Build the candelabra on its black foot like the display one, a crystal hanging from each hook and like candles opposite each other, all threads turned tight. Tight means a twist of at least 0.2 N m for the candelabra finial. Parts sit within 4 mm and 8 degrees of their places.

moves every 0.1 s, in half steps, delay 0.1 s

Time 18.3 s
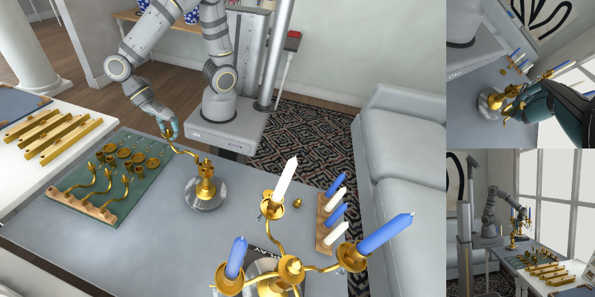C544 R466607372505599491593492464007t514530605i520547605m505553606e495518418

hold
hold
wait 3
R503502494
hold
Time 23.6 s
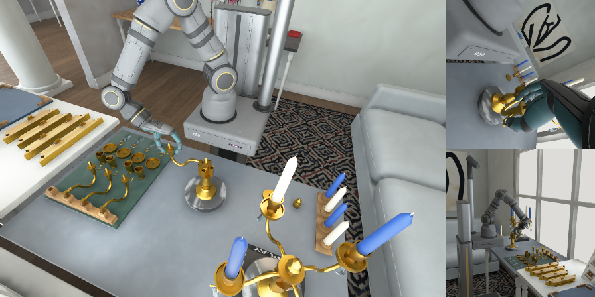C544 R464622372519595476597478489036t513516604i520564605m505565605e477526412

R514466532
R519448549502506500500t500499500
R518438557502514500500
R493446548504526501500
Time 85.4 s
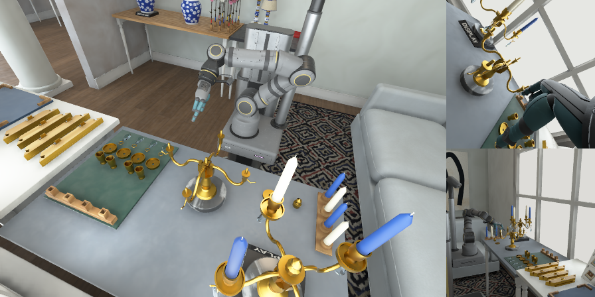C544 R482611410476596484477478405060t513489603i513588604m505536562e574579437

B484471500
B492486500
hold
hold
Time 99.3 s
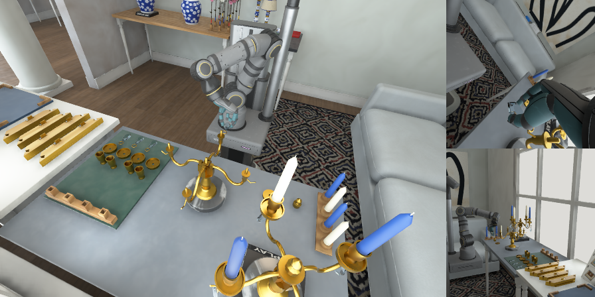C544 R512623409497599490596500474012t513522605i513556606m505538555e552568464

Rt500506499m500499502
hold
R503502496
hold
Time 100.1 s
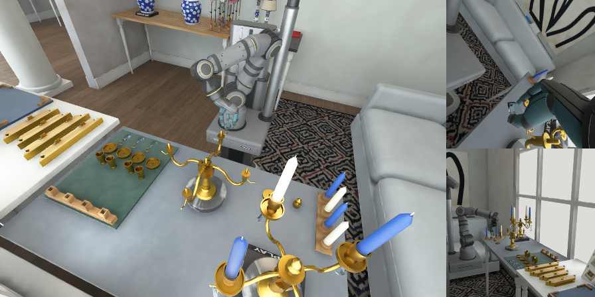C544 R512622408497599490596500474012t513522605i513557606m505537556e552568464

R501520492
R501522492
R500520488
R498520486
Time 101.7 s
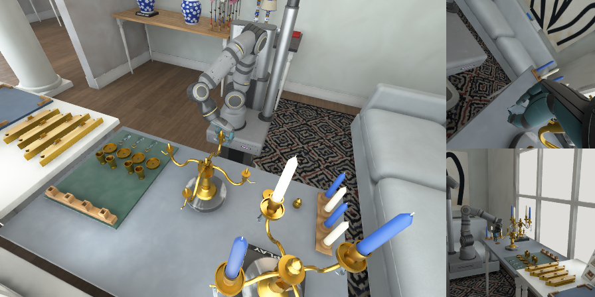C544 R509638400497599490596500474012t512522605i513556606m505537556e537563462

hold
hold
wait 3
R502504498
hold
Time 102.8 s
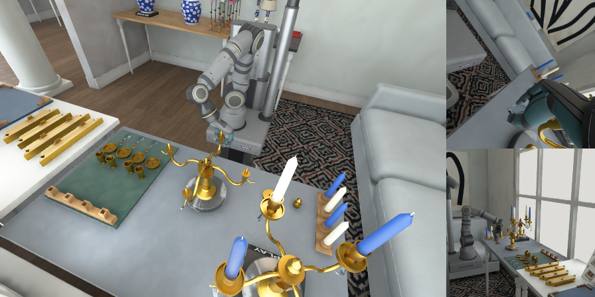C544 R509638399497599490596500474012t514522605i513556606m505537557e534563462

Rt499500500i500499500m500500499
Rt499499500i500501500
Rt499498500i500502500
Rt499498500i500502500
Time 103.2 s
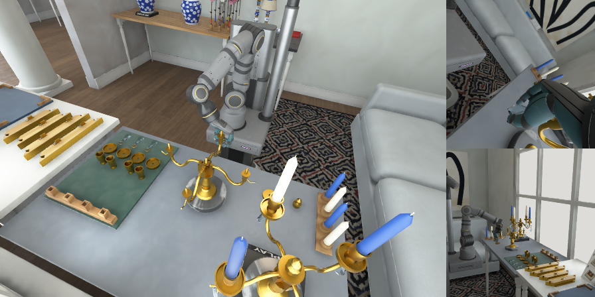C544 R509638399497599490596500473014t513521605i513558606m505537556e534563462

R504502501t500497500i500503500
R509494520t500493500i500507500m500500503
R510488542i500507500m500500504
R484486558m500500504e533506499
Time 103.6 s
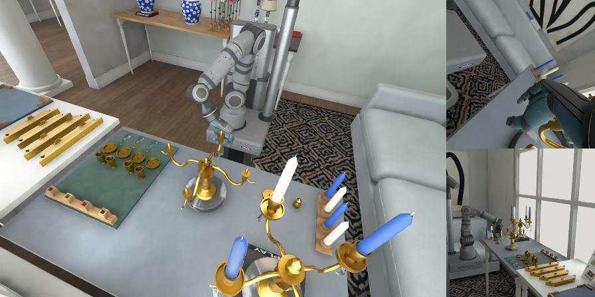C544 R509638400497599490596500473021t513516605i513563606m505536558e536563462

R447490559502502500500m500500503e486498496
R406498549504504499500e422488497
R380504537506504499500e370484506
R365510529506506499500m500500501
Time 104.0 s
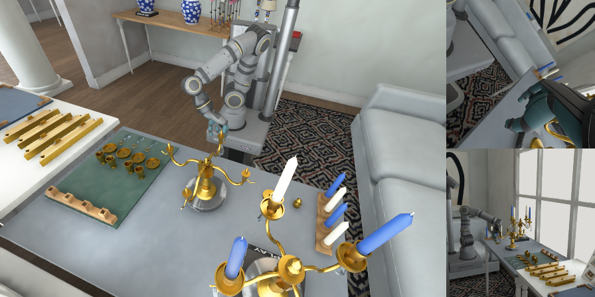C544 R501636409497600491596500472026t512513605i513566606m505536561e540564462

R357514524506506499500
R355516522506506499500
R355520522506506499500
R358524520506508499500
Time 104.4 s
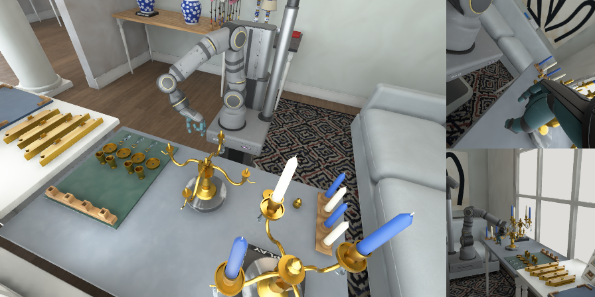C544 R479637413499600494595499469026t513513605i513566606m505536562e518563464

R358528520506508501500
R360534520506508501500e354570518
R362540521506506501500
R368550520506506499500
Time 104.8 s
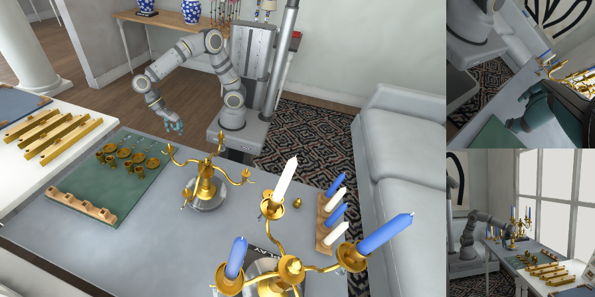C544 R456641417499600497594500465026t513513605i513566606m505536562e496569468

R378558517504506499500
R401566512504506501500
R428566510
R461550505502502502500
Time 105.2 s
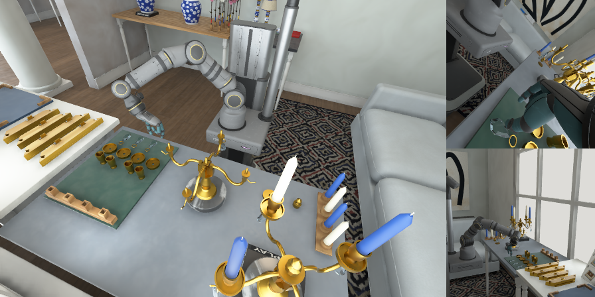C544 R437650420501600499593499462026t513513605i513566606m505536562e479581467

hold
hold
hold
hold
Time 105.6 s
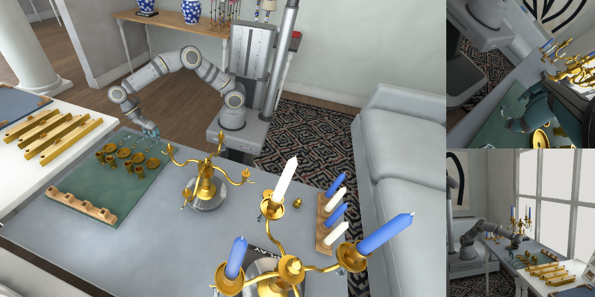C544 R433655420500600500592500462026t513513605i513566606m505536562e475586466

hold
hold
hold
hold
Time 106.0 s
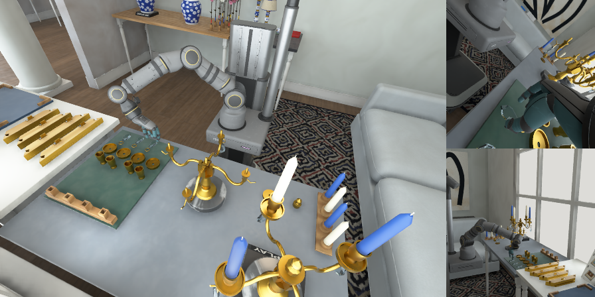C544 R433655420500600500592500462026t513513605i513566606m505536562e475586466

hold
hold
hold
hold
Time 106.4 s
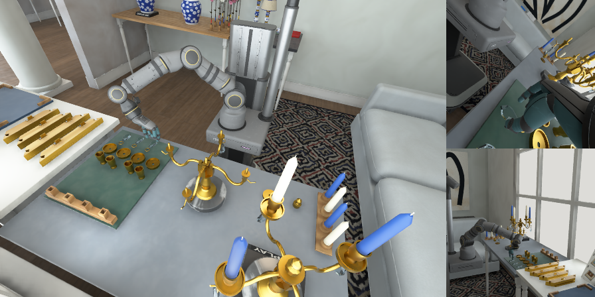C544 R433655420500600500592500462026t513513605i513566606m505536562e475586466

hold
hold
hold
R504518499500498500500
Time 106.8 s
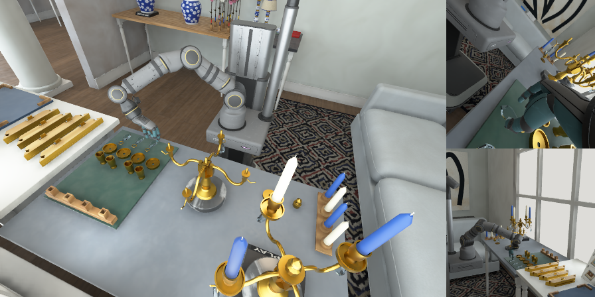C544 R433655420500600500592500462026t513513605i513566606m505536562e475586466

R505534497500496500500
R505544497
R504540499
R504526499
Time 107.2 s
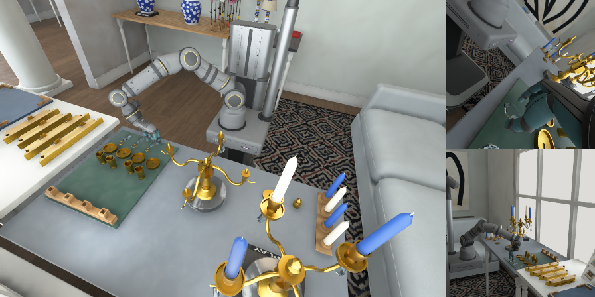C544 R433659420500600500593500463026t513513605i513566606m505536562e474587466

hold
R504506499
Rt500500499i500500499
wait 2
R502506500t500505500i500495500
R502508500
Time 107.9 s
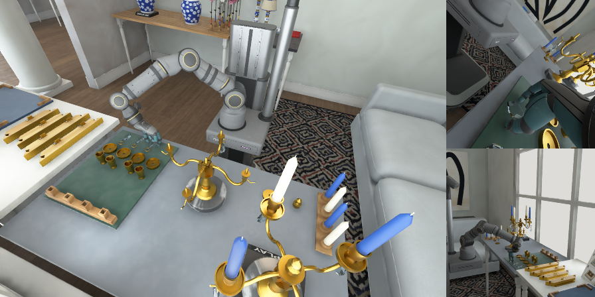C544 R433661420500600500593500464026t513512604i513566605m505536562e473588466

R502508500500502500500
Rt500505500i500495500
hold
Ri500495500
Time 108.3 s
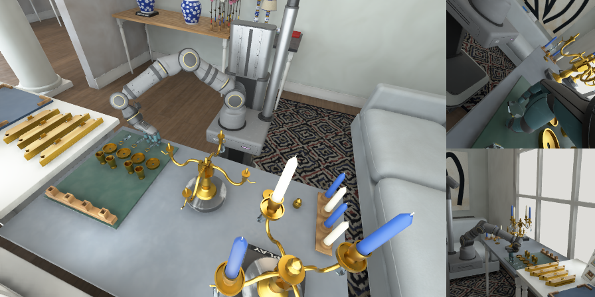C544 R433661420500600500593500463022t512515605i512564605m505536562e473588466

Rt500505500i500495500
hold
Rt501505500i501494500
Rt501505500i501494500
Rt501506500i501493500
hold
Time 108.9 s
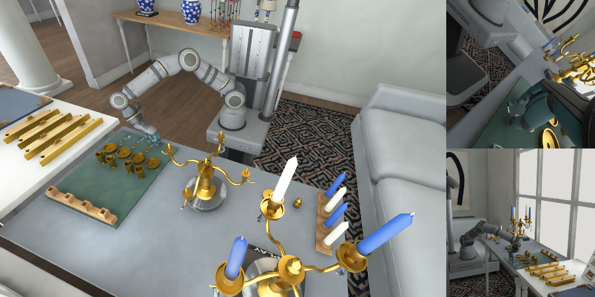C544 R433661420500600500593500463018t512519605i512562606m505536562e473588466

Rt500506500i500492500
Ri501491499
R502510500t500505500i501490499
Rt500502499i501492498
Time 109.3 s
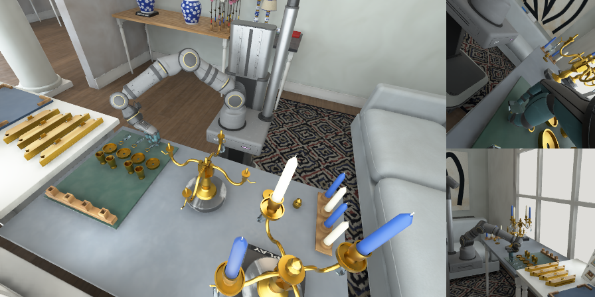C544 R434661420501600500593499463012t513523605i512560606m505536562e473588466

Rt500506498i501489497m500500499
Rt500508498i501488497m500500497
hold
R502506498m500500497
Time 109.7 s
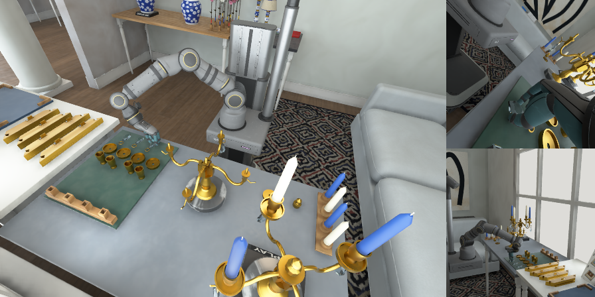C544 R433661420501600500593499463011t513524605i512558606m506536560e473588466

R503486492500504502500m500500497
R506462483498510502500
R514432460495520503500
R523410437495530503500t501506499i501493499m500500498
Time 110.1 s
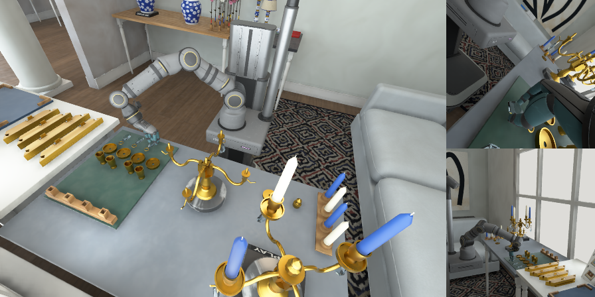C544 R433658419500600499592500460011t513523605i512557606m506536557e474587466

R528400417495536503500t501505499i501494499m500501499
R532396404493540503500
R535396398493542505500t500507498m500500501
R537396396491544505500
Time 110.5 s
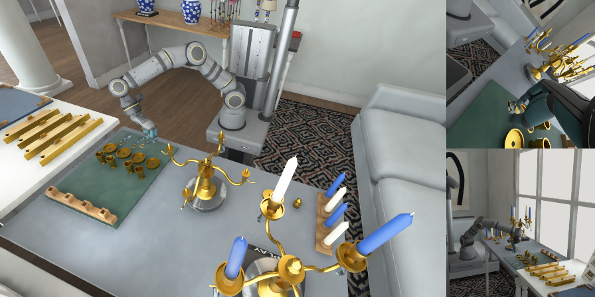C544 R437643406498600497583500444012t513522605i512557606m506537556e480581464

R539398394493544505500
R543400393493544505500
R547402394493544505500
R551404394493544507500
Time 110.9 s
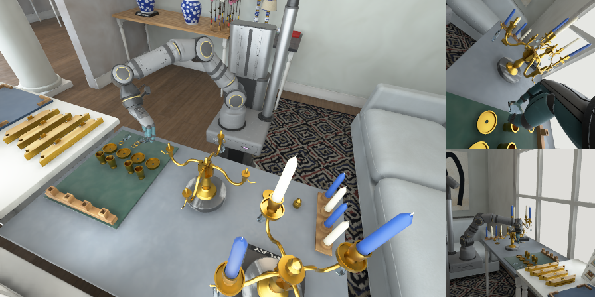C544 R442627390494600495567501426012t513523605i512558606m506537557e487575461

R558408393493542507500
R562412392495542507500
R572418393495540507500
R578422394495540505500
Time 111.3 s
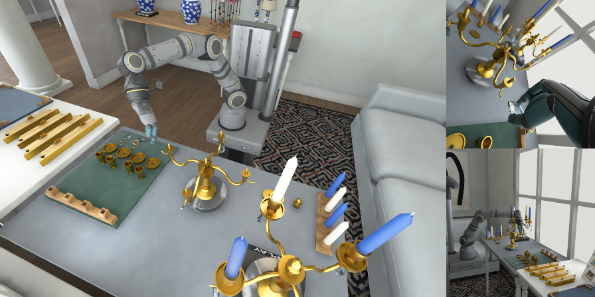C544 R449613376489599494550500414012t513523605i512558606m506537557e495571456

R587430397495538505500
R597438399497536506500
R609450404497534506500
R618458410499532506500
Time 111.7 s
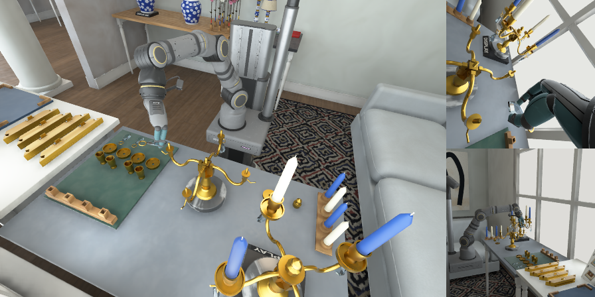C544 R464600358484599495529500404012t513523605i512558606m506537557e501570450

R625470417497530506500
R634478424497528506500
R641492435497528506500
R645500446499526506500
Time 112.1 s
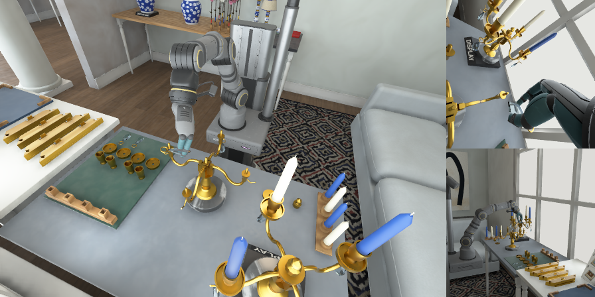C544 R483595345480598497513500401012t513523605i512558606m506537557e508570444

R649512459499524504500
R650518467499520504500
R653526477500518502500
R651532487500516502500t502507499i501493499
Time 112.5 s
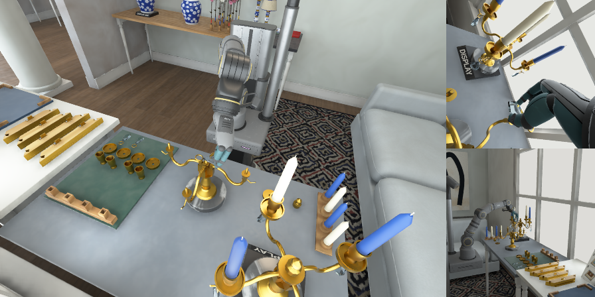C544 R505596339478597500500500400012t513523605i512558606m506537557e516570440

R650540495500514502500t502508498
R647548501500512502500t502509498i501491498m500500499
R642558508500510502500t501509498
R635568513500508500500t500508498m500501498
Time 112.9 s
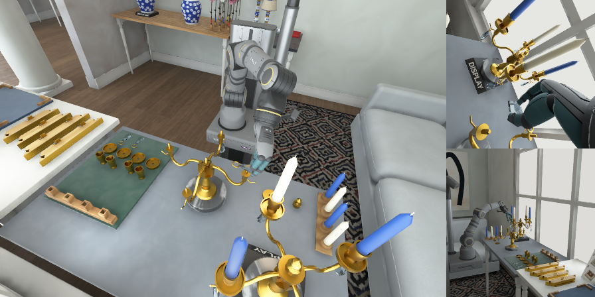C544 R528602338476597501493500400011t514523605i512558606m506537556e524570438

R614586520500506500500
R590600523500504500500
R545602523
R508592517502502500500
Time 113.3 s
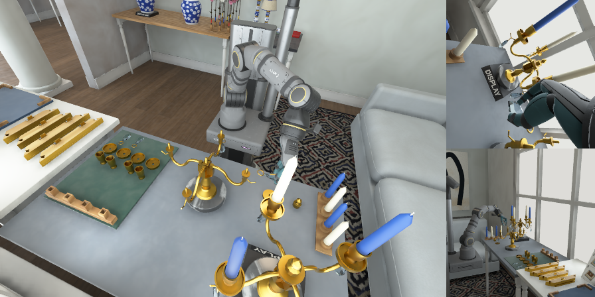C544 R546615342476597502489499401012t514523605i512557606m506538555e530570437

R488564510
Rt500506499i501493499
Ri501494499m500499501
hold
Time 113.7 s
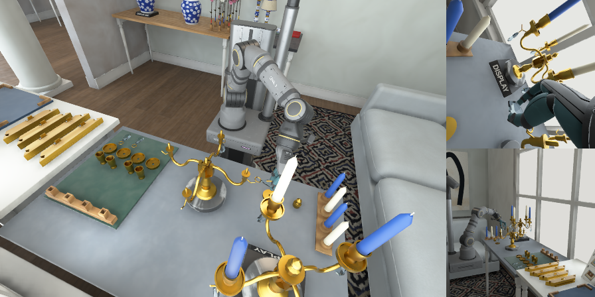C544 R545625344476597503489500401012t514523605i512558606m506538555e530570439

Rm500500502
hold
R503502494
R503498490
R502502488
R499510492
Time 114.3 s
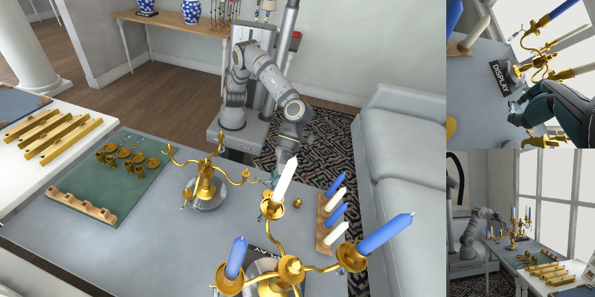C544 R545625344476597503489500401012t514523605i512558606m506537557e530570439

R497518495
R496522497e482490516
R494520499
R490520501
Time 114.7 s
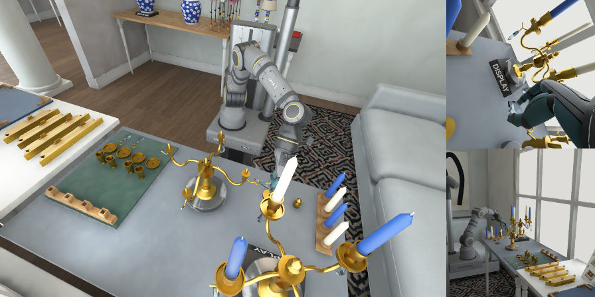C544 R544626343476597503489500401012t514523605i512558606m506537557e530570438

R488524502
R490534503
R490540503
R490538503
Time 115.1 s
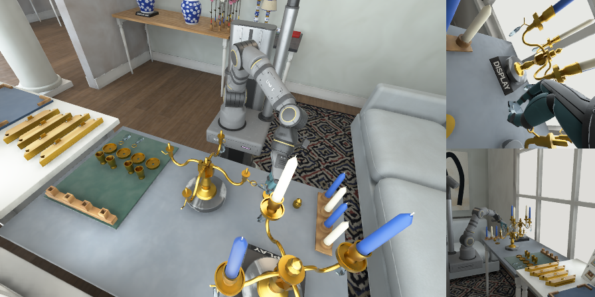C544 R542629344476597503489500401012t514523605i512558606m506537557e528570438

R488534502
R486528500
R484526500
R484524502
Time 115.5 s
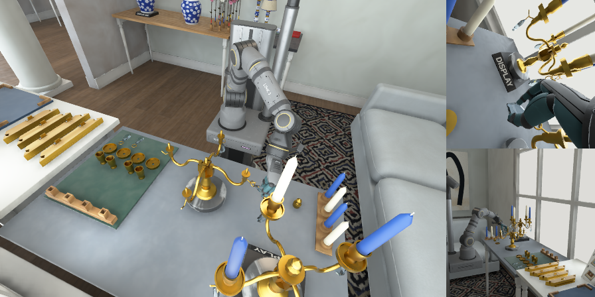C544 R540635344476597503489500401012t513523605i512558606m506537557e528570438

R481522503
R479518503
R482516501
hold
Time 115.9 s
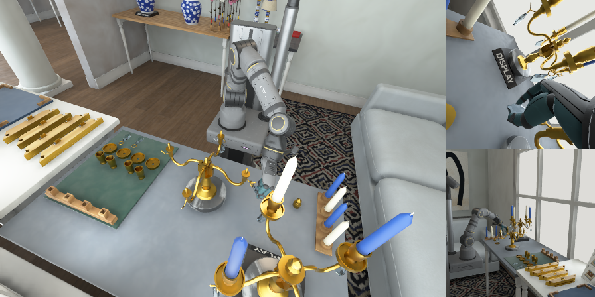C544 R537638345476597503489500401012t513523605i512558606m506537557e527569439

hold
hold
Rt499506498
hold
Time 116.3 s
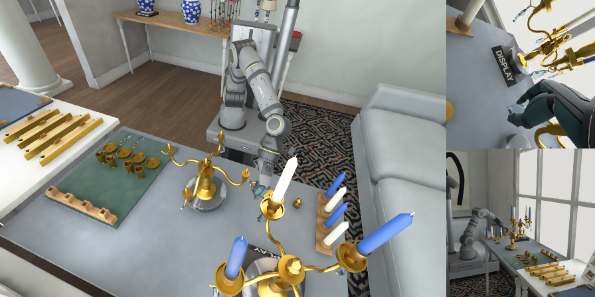C544 R535639345476597503489500401012t514523605i512558606m506537557e527569439

hold
hold
hold
R503506496
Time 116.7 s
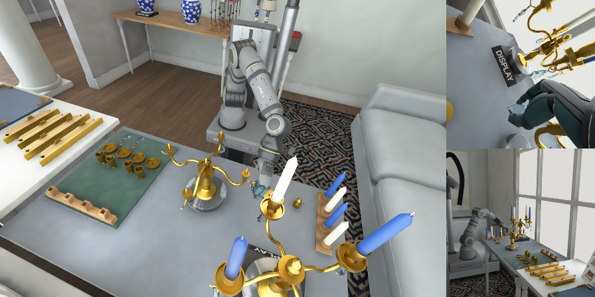C544 R535639345476597503489500401012t512523604i512558606m506537557e527569439

hold
hold
hold
hold
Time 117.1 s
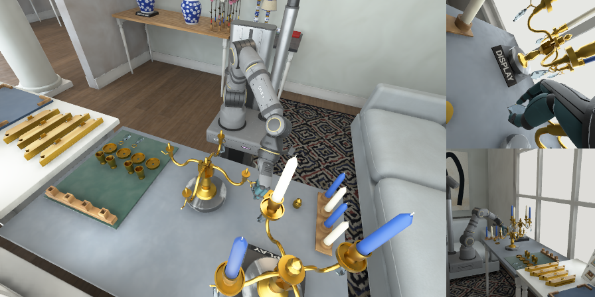C544 R535639345476597503489500401011t512523604i512558606m506537557e527569439

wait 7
Rt501504499i500495499
Rt500501500i500499500
R502504498500502500500t500499500i500501500
Rt500499500i501502500
Rt500498500i500502500
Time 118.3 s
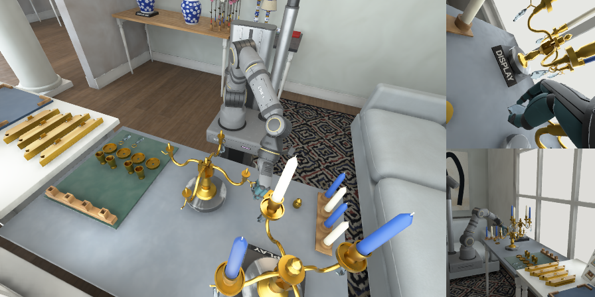C544 R535639345476597503488500401013t512522604i512559606m506537557e527569439

R507500497t500497500i500502500
R525492493t500494500i500506500m500500501
R544478490500498500500t500492500i500507499m500499503
R542440490i500505499m500499504
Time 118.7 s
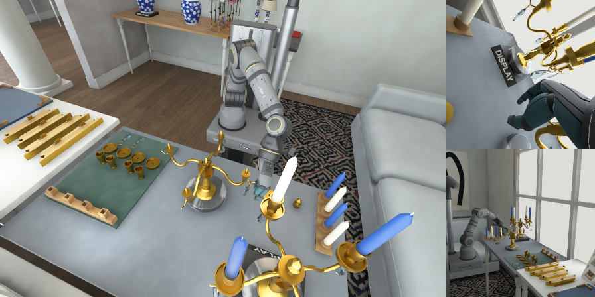C544 R535638345476597503488500401018t512519604i512562606m506537557e527569439

R529400492i500502499m500500504
R513368494
R507354497
R505350497
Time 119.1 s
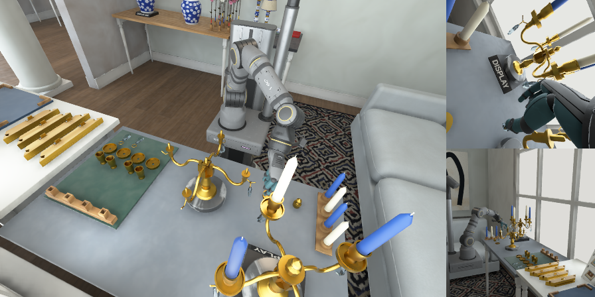C544 R540626344476597502488499401026t512513604i513566605m506537562e528569440

R505354497
R505382497i500499500
R503418496
R503456496
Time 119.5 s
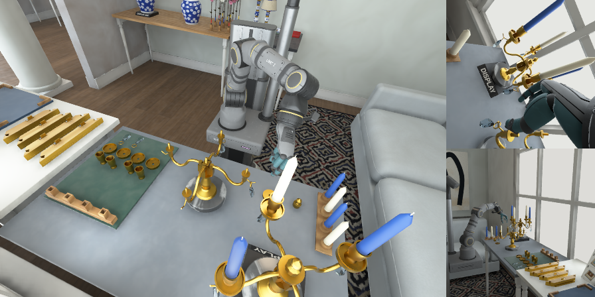C544 R540603344476597502489499401026t512513604i513566605m506537562e528569440

hold
R503496496
hold
hold
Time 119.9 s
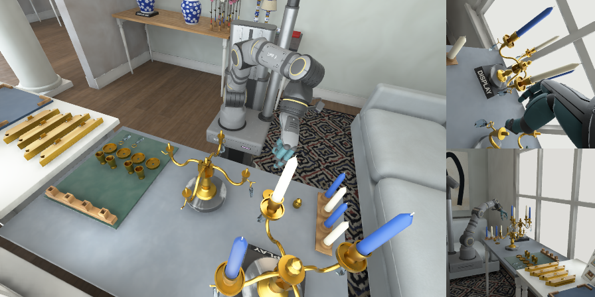C544 R540597344476597502489500401026t512513604i513566605m506537562e529569439

hold
R503500496
R503490496e486482516
R503476496e486466516
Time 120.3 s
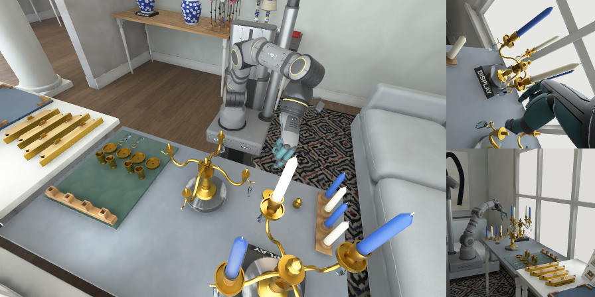C544 R540597344476597502489500401026t512513604i513566605m506537562e529569439

R503458496e488450514
R503442494e490440515
R505434495e490436513
R505436495e490434515
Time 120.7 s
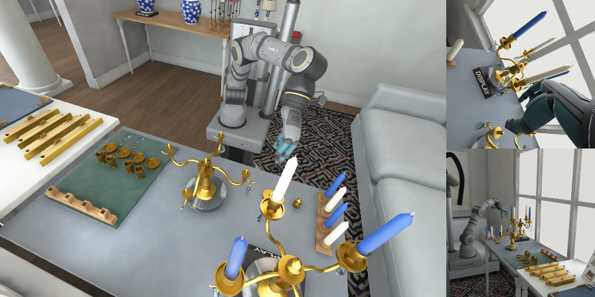C544 R540591344476597502488500401026t512513604i513566605m506537562e529565439

R503442496e490432517
R503444496e489432519
R503446496e489432519
R503444496e487434518
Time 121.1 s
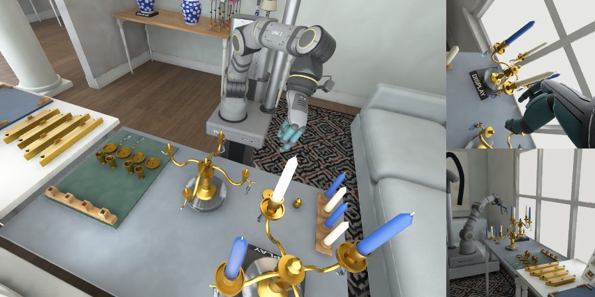C544 R540581344476597502488500401026t512513604i513566605m506537562e529556438

R503446496e487434518
R503446494e487434518
R505448495e487432518
R505448495e489432519
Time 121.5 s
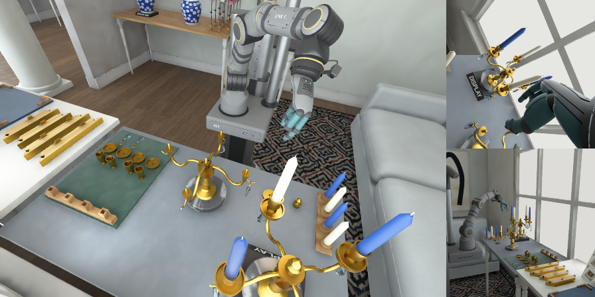C544 R540572344476597502488500401026t512513604i513566605m506537562e529547438

R505454497e487432520
R503464496e487438522
hold
hold
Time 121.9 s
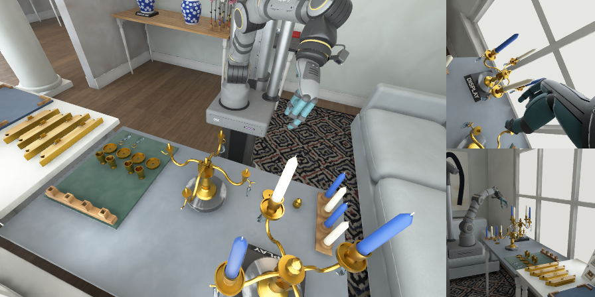C544 R541565344476597502488500401026t512513604i513566605m506537562e529538438

hold
hold
B501502500
B507508500
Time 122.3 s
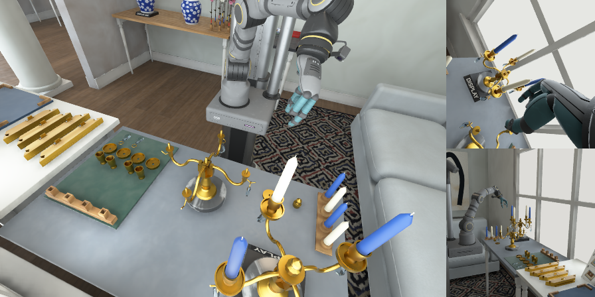C544 R540564344476597502488500401026t512513604i513566605m506537562e529536438

B516518500
B527529500
B535539500
B541545500
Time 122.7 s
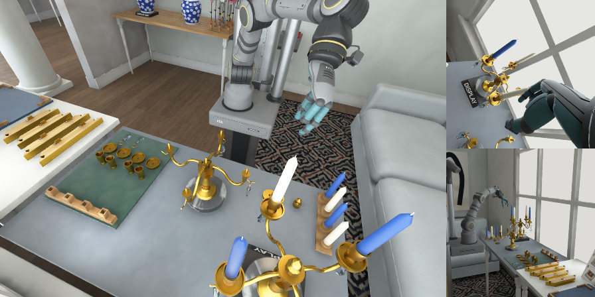C544 R546563335476597502488499401026t512513604i513566605m506537562e533537431

B543549501
B542551500
B537544500
B530533500
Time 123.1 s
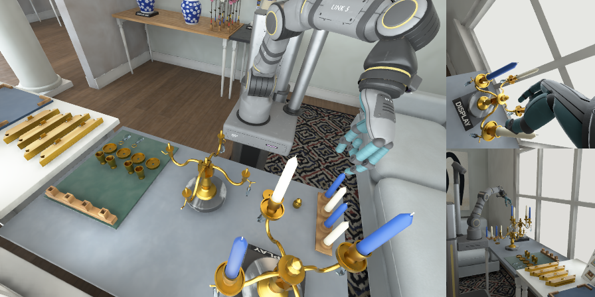C544 R559564311476597503489500401026t512513604i513566605m506537562e543535412

B521522500
B511510500
hold
hold
